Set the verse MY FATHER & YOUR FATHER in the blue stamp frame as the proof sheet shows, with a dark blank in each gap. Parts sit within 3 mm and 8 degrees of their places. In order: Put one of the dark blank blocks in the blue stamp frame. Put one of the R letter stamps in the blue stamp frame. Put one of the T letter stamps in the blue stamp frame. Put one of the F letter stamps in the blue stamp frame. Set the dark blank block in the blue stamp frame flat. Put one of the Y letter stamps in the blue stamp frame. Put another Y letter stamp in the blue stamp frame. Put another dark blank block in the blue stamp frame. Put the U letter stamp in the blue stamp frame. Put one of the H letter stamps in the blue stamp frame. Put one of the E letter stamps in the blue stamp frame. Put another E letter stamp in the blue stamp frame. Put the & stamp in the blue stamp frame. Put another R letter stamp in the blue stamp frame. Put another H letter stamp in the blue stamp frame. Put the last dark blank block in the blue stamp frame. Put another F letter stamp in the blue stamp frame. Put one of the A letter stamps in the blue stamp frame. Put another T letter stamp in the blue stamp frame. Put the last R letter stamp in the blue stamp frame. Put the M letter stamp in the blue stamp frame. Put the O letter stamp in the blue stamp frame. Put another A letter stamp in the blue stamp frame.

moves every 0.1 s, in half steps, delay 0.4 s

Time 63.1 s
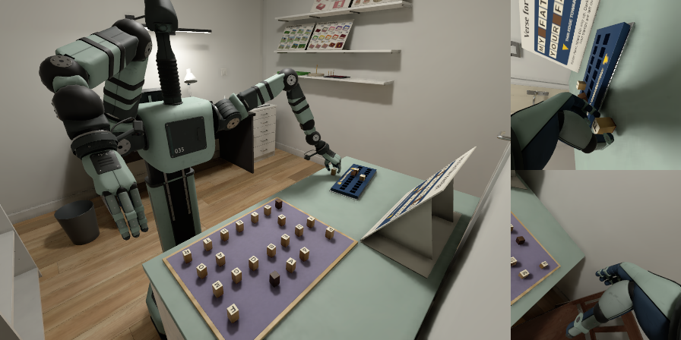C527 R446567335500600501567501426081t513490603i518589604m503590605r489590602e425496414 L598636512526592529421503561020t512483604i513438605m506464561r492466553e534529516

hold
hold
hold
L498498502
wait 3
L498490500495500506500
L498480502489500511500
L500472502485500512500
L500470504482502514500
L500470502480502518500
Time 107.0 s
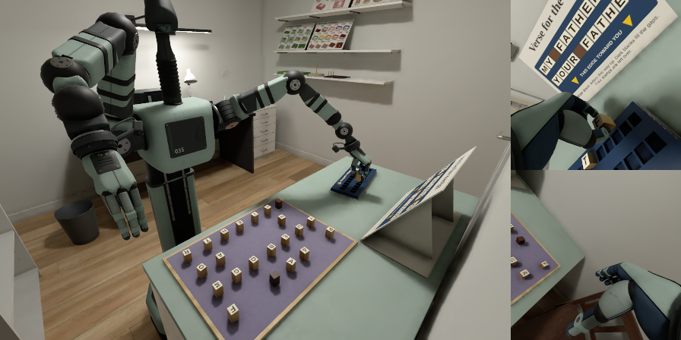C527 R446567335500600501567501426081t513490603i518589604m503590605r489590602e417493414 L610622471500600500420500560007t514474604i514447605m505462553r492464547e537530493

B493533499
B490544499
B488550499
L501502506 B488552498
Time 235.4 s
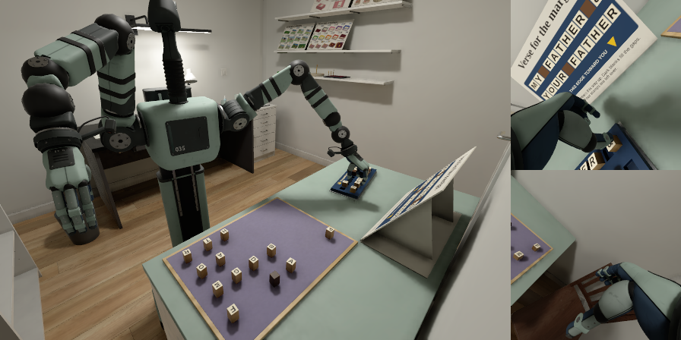C527 R425567338500600501552501415081t513490603i518589604m503590605r489590602e412493421 L602621458500600500422500563019t512482605i513438605m505463561r492466554e541521496

L408498407
L399496412500504500500
L394496420
L389498431500504500500
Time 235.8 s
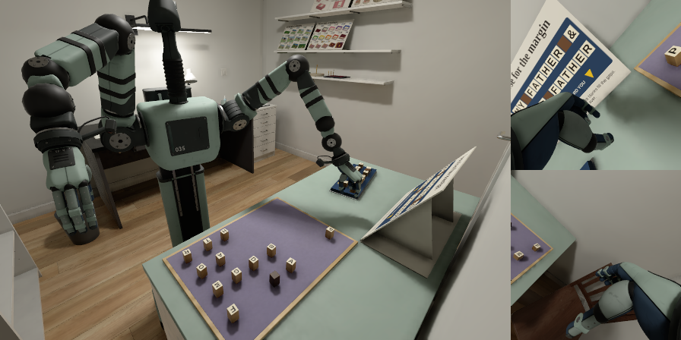C527 R425567338500600501552501415081t513490603i518589604m503590605r489590602e412493421 L586621435500600500424500565020t512483605i513438605m505463562r492466555e537516481

L384498439
L379498448500504500500
L376496458
L371496467498504500500
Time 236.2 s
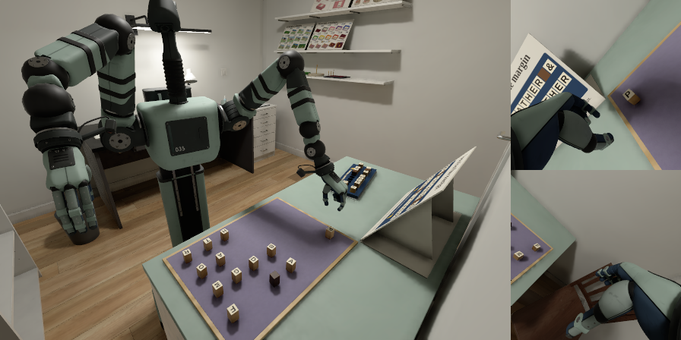C527 R425567338500600501552501415081t513490603i518589604m503590605r489590602e412493422 L564621414500600500426500567020t512483605i513438605m505463562r492466555e529513465

L372498476e417494450
L369498481500502500500e410498456
L371498487500502500500
L368500493500504500500e419506469
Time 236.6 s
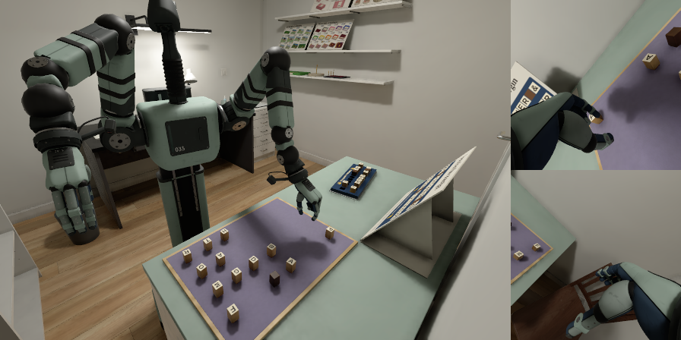C527 R425567338500600501552501415081t513490603i518589604m503590605r489590602e412493422 L538621403500600500427500569020t512483605i513438605m505463562r492466555e515510451

L371500498e455516471
L377500500500502500500e477526469
L391500502500502500500e483532468
L411502502e489534469
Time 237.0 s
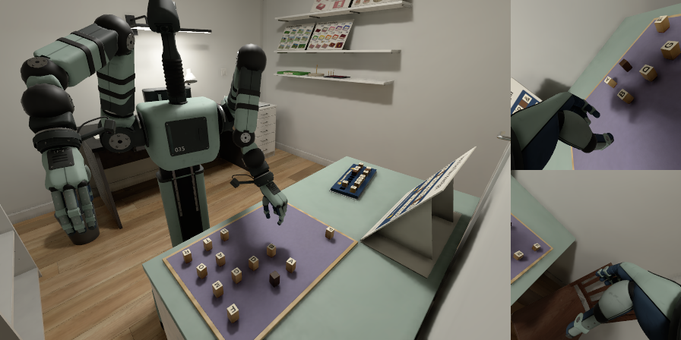C527 R425567338500600501552501415081t513490603i518589604m503590605r489590602e412493422 L511621398500600500429500570020t512483605i513438605m505463562r492466555e495509442

L433502503498502502500e495532473
L457502503e500526480
L477500503500502500500e503518488
L492500503e503510494
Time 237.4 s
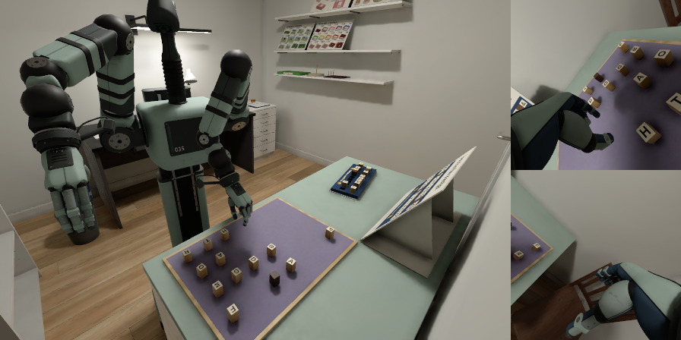C527 R425567338500600501552501415081t513490603i518589604m503590605r489590602e412493422 L485621398500600501430500572020t512483605i513438605m505463562r492466555e487513436

Le502504496
hold
hold
hold
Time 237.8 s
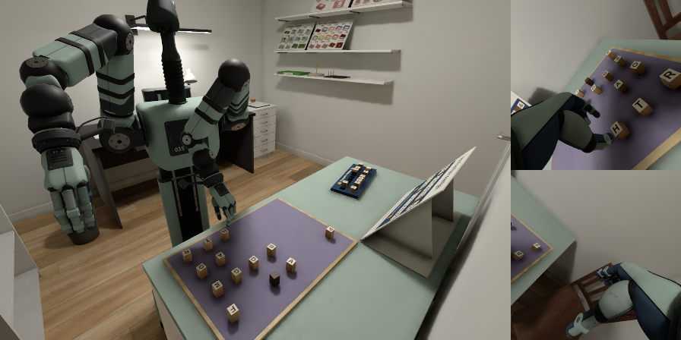C527 R425567338500600501552501415081t513490603i518589604m503590605r489590602e412493422 L475621398500600500431500572020t512483605i513438605m505463562r492466555e486518431

hold
L502500504
L504500504
hold
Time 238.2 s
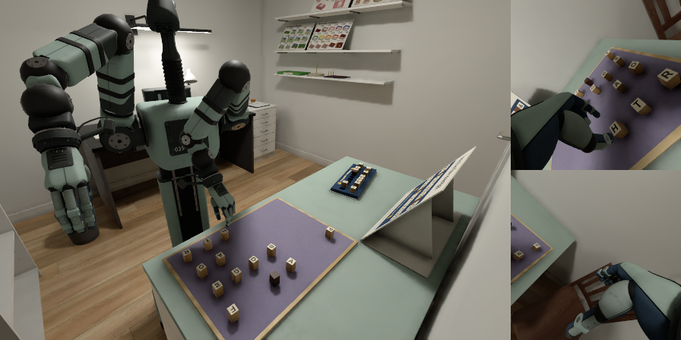C527 R425567338500600501552501415081t513490603i518589604m503590605r489590602e412493421 L474621398500600500431500573020t512483605i513438605m505463562r492466555e486519431

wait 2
L502512504
L502528502t501499500
L500542502t501497499i500501500
L500546502t501492499i501506500m500500499r500500499e499546474
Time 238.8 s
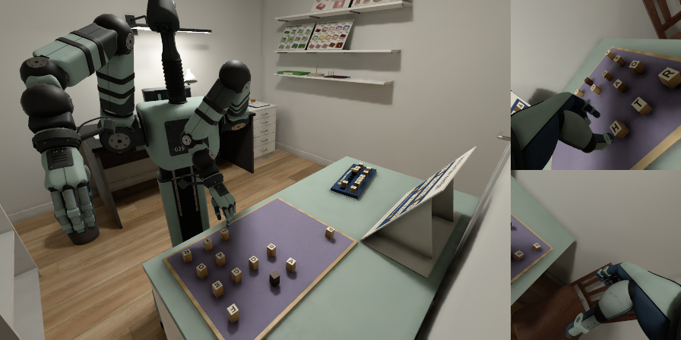C527 R425567338500600501552501415081t513490603i518589604m503590605r489590602e412493421 L475622398500600500431500573020t512483605i513438605m505463562r492466555e487519431

L500540502t500498500i500502500m500500501r500500501e505546476
L502528502m500500501e500530486
L502514502t500495499i500506499m500500499r500500499e497514494
L500506504t500499500i500502500m499500500r499500500
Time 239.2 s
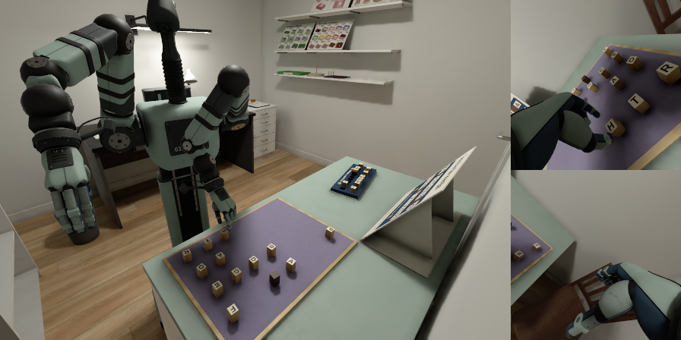C527 R425567338500600501552501415081t513490603i518589604m503590605r489590602e412493421 L475627398500600500431500572019t513482604i513438605m505463562r492466555e485523428

Lt500497501i500503501m500500501r499500500
L500500502500498500500t500498501i500502501m500500501r500500501
Lt500497500i500504500
Lt500495499i500505499r501500500
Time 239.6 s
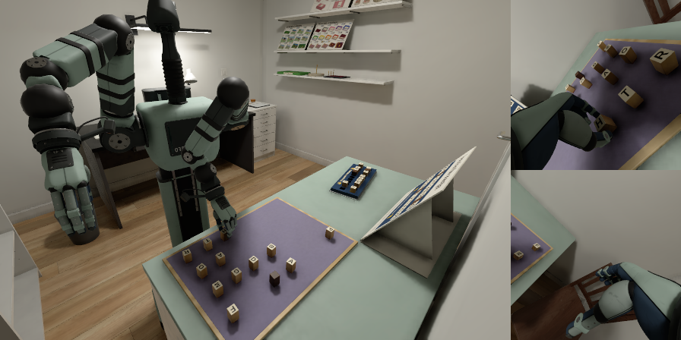C527 R425567338500600501552501415081t513490603i518589604m503590605r489590602e412493422 L475634398500600500431500572013t513479604i513442605m505463562r492466555e485529425

L502496502t500489497i501511497m500500498r500500498
L502488502t501483494i502517494m500500497
L502476504i503517494r500500497
L508460503t502483495m500500497
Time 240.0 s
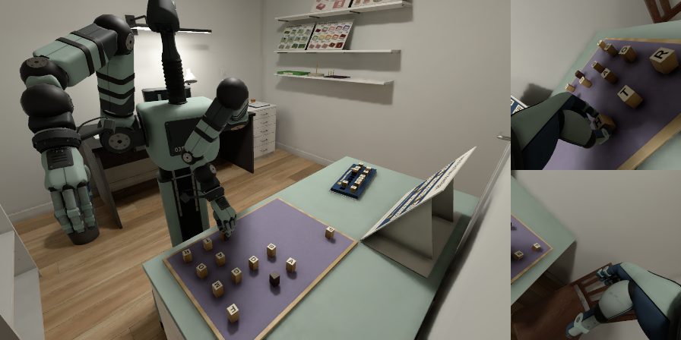C527 R425567338500600501552501415081t513490603i518589604m503590605r489590602e412493422 L475634398500600500430500572009t513476605i513445606m505464563r491466556e485530425

L520450504t502484495i503517494r500500498
L546450505m500500497r500500498
L576458507500498500500r500500498
L604472508t501485495i502516494m500500497r500500498
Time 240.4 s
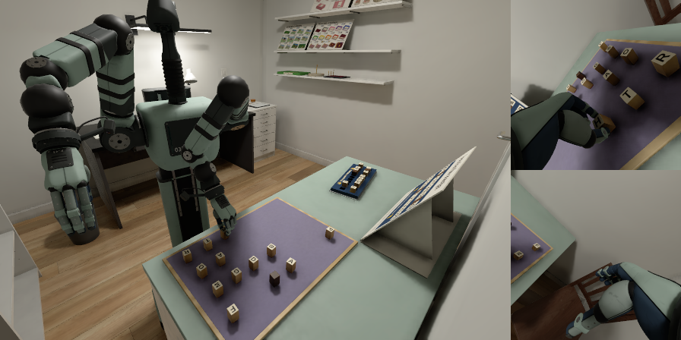C527 R425567338500600501552501415081t513490603i518589604m503590605r489590602e412493422 L475631398500600500430500572006t513474604i513447605m505463560r491466553e486527426

L620484509500498500500e615492553
L629494513500498500500t501486495i502515495m500500498r500499498
L633498517500496500500m500499498
L629500521500496500500r500499498
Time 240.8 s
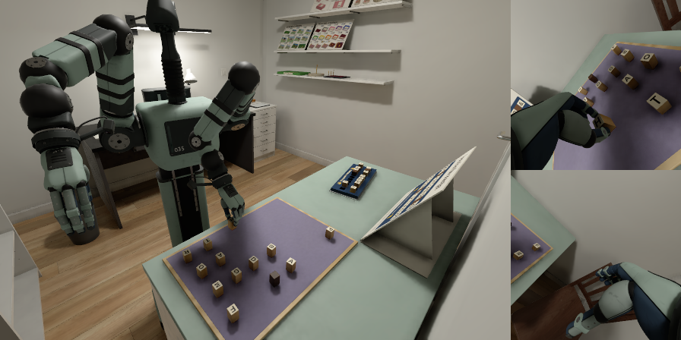C527 R425567338500600501552501415081t513490603i518589604m503590605r489590602e412493422 L484622398500600500430500572006t513474604i513447605m505463557r492466551e496519433

L628498526t502485495i503515495
L625498532500498500500t502484495i503516494r500499499
L624498540500496500500m500500499e576528607
L621500550i502517494e566534612
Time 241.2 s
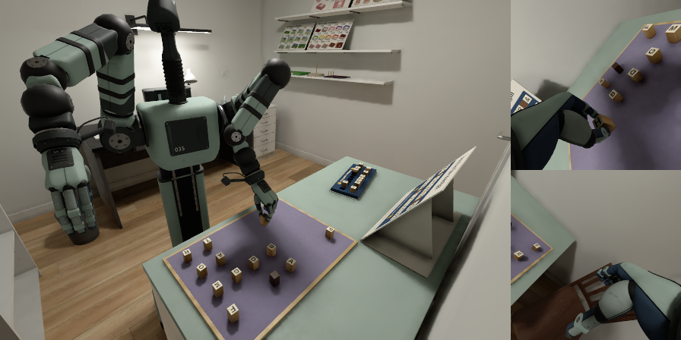C527 R425567338500600501552501415081t513490603i518589604m503590605r489590602e412493421 L511620400500600500429500570006t513474604i513447605m505463554r492465549e519518446

L618500558500498500500e553536615
L611500567500498500500e539536615
L604498574500496500500e527540616
L595498583
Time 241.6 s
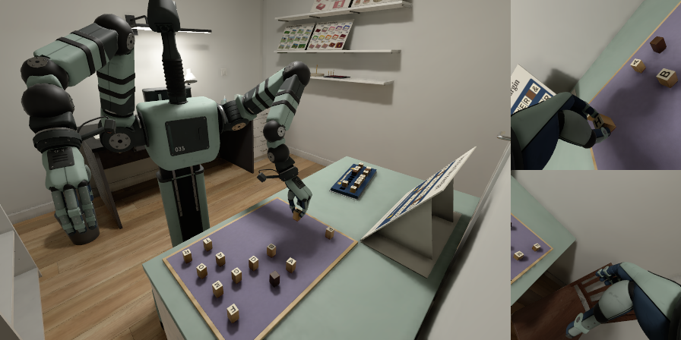C527 R425567338500600501552501415081t513490603i518589604m503590605r489590602e412493422 L538620406500600500427500568007t513474604i513447605m505462553r492464547e537522467

L589498588500498498500
L566500574500498498500
L544500555
L531498544i503515495e496538550
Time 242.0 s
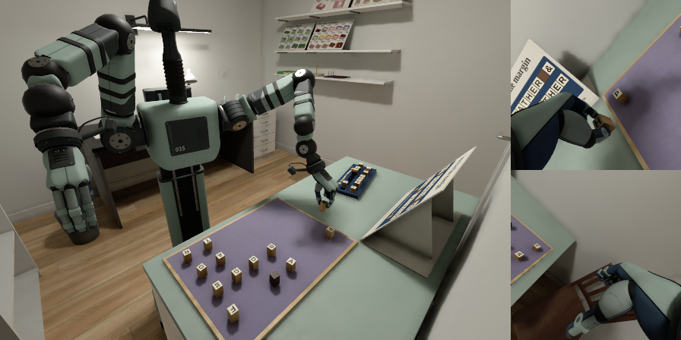C527 R425567338500600501552501415081t513490603i518589604m503590605r489590602e412493422 L562620420499600500426500567007t513474604i513447605m505462552r492464547e546530492

L531496544e497570558
L530496542500498500500e499630558
L527498543e493658545
L524502551e483632526
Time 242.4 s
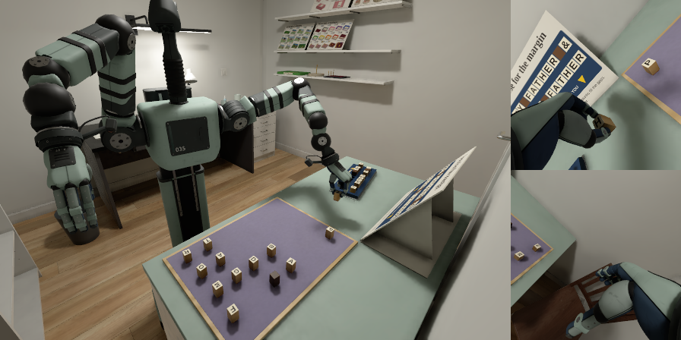C527 R425567339500600501552501415081t513490603i518589604m503590605r489590602e412493422 L577620435500600499425500566007t513474604i513447605m505462552r492464547e547540513

L524502555
L525496549502498498500e484538514
L531496562502498500500e481520524
L546498590e474516535
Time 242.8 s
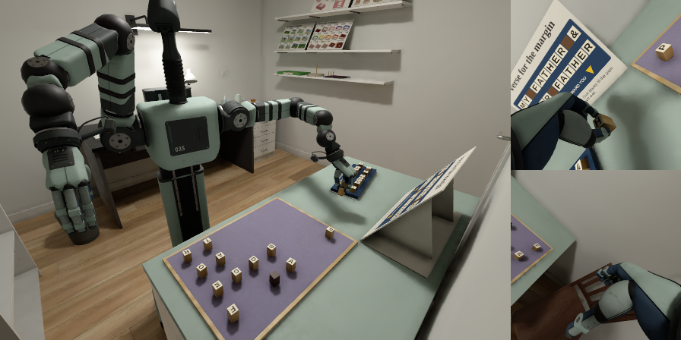C527 R425567338500600501552501415081t513490603i518589604m503590605r489590602e412493421 L584619443500600499424501565007t513474604i514447605m505462552r492464547e546564524

L552502609500498500500e471510539
L550502606500496500500e474498537
L542502589
L531506568
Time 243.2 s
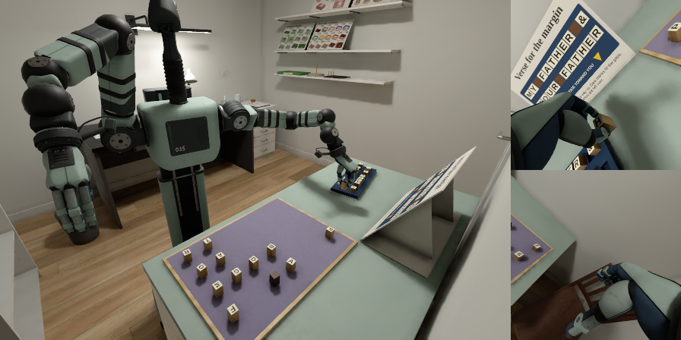C527 R425567338500600501552501415081t513490603i518589604m503590605r489590602e412493421 L589620453500600500423500564007t513474604i514447605m505462552r492464547e541577529

L519516542
L508532521
L499536506
L498526502
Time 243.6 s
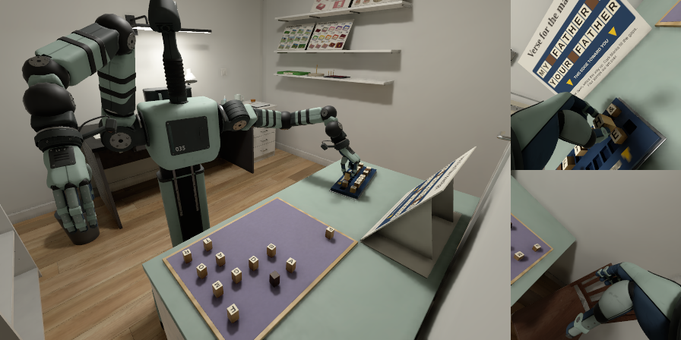C527 R425567339500600501552501415081t513490603i518589604m503590605r489590602e412493421 L600621475499600499422500563007t513474604i514447605m505462552r492464547e536579536

L498512500
L496504500
hold
hold
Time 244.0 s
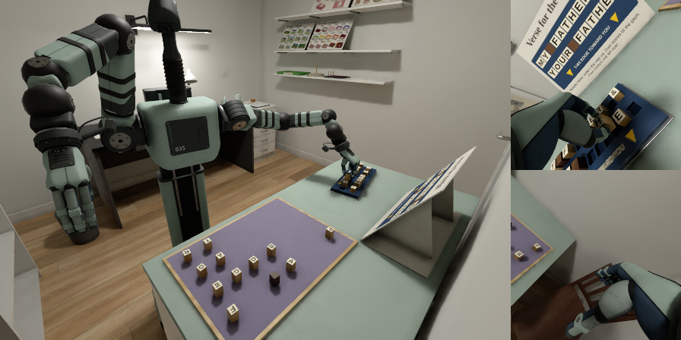C527 R425567338500600501552501415081t513490603i518589604m503590605r489590602e412493421 L604627482500600500422500563007t513474604i514447605m505462552r492464547e534581538

hold
hold
Lt503484495i501516494
L496496500
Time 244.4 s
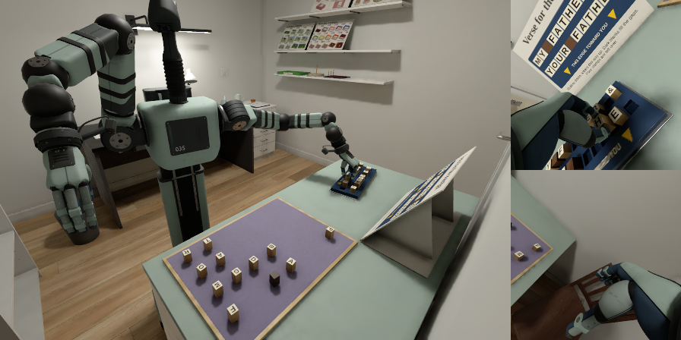C527 R425567338500600501552501415081t513490603i518589604m503590605r489590602e412493421 L604629482500600500422500563007t513474604i514447605m505462552r492464547e533581538

hold
hold
hold
Lt501485495i503514495
hold
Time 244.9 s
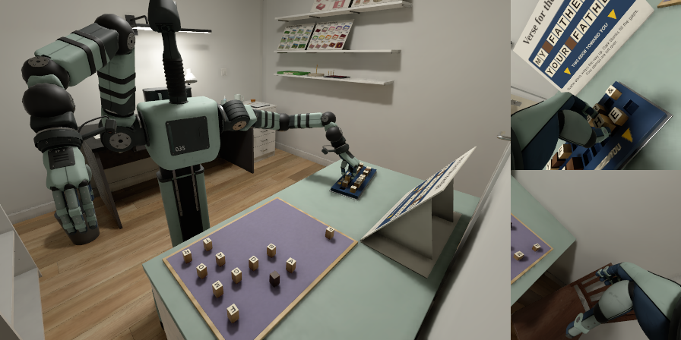C527 R425567338500600501552501415081t513490603i518589604m503590605r489590602e412493421 L604628482500600500422500563007t514474604i513447605m505462552r492464547e533582538

Lt500486495i502514495
Lt501484495i502516495
Li502516494
hold
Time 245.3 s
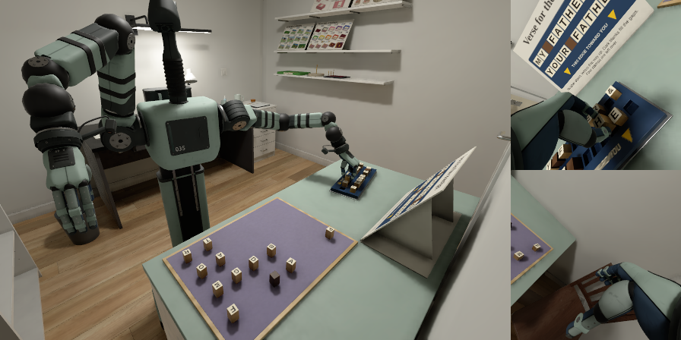C527 R425567338500600501552501415081t513490603i518589604m503590605r489590602e412493421 L604628482500600500422500563007t514474604i513447605m505462552r492464547e533582538

Lt500485495i502515495
L498500504
L499502506500500498500
L501506506t501486495
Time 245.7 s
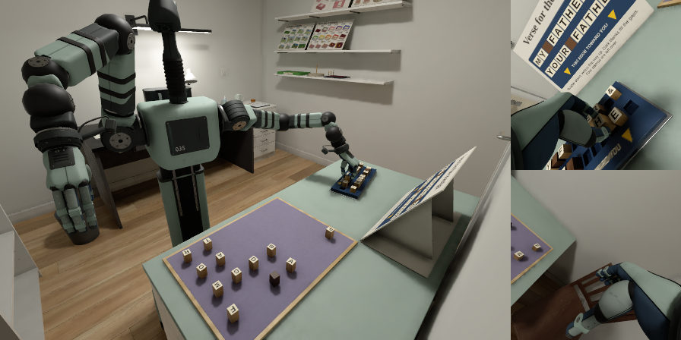C527 R425567338500600501552501415081t513490603i518589604m503590605r489590602e412493421 L604628482500600500422500563007t514474604i513447605m505462552r492464547e533582538

L500506502i502514495
L498508502t501487496
L496508500
L496508500t501484495i503516495
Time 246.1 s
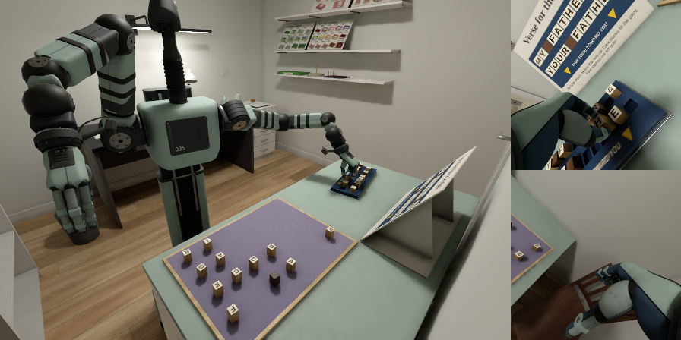C527 R425567338500600501552501415081t513490603i518589604m503590605r489590602e412493421 L604629483500600500422500563007t513474604i513447605m505462552r492464547e533582538

L498508500i503516494
L498508502
L498508502
hold
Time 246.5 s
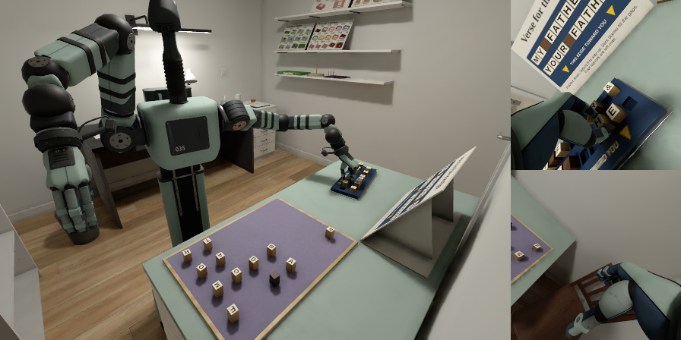C527 R425567338500600501552501415081t513490603i518589604m503590605r489590602e412493421 L604631483501600500422500563007t513474604i513447605m505462552r492464547e533582538

hold
hold
Lt500492498i501508498
L498500500t500501500i500501500
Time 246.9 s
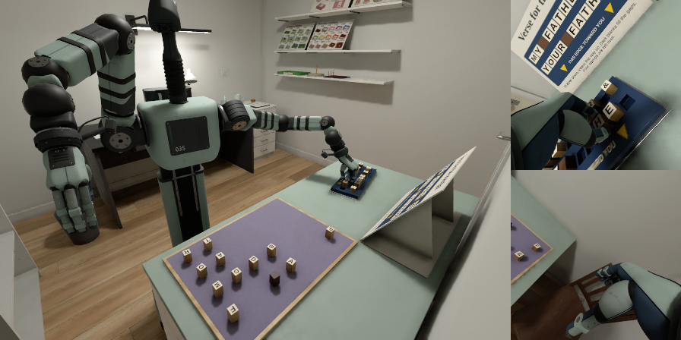C527 R425567338500600501552501415081t513490603i518589604m503590605r489590602e412493421 L604633483501600500422500563007t513474604i513447605m505462552r492464547e532583538

Li500499500
hold
L498496502t500500499i500499500
L498492502t500501500i500499500
L496484500t500504500i500496500
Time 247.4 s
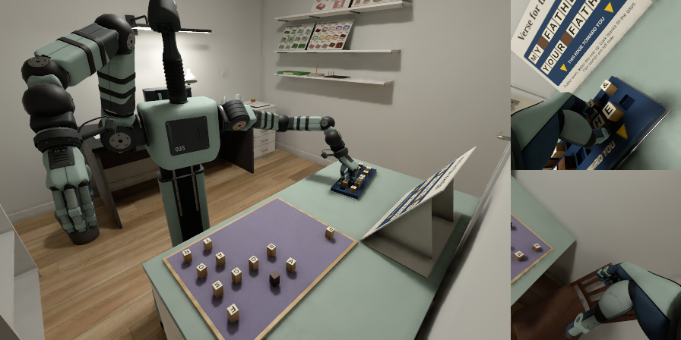C527 R425567338500600501552501415081t513490603i518589604m503590605r489590602e412493421 L604633483501600500422501563009t513476605i513446605m505462552r492464547e532583538

L496472498
L491460491t500503500i500498500m500501503r500501502
L480454480500502500500m500501505r500501504
L463456456500504500500t500504500i500497500m500500505r500501504
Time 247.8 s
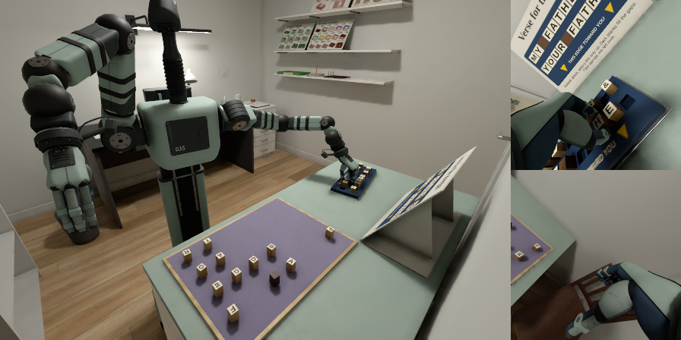C527 R425567338500600501552501415081t513490603i518589604m503590605r489590602e412493421 L604633483500600500422500563011t513477604i513444605m505462552r492464547e532583538

L449468434500506500500m500500505r500501505
L437482416500506500500m500500505r500501504
L432490410500506500500t499501500r500500503
L430496408500506500500r500500502
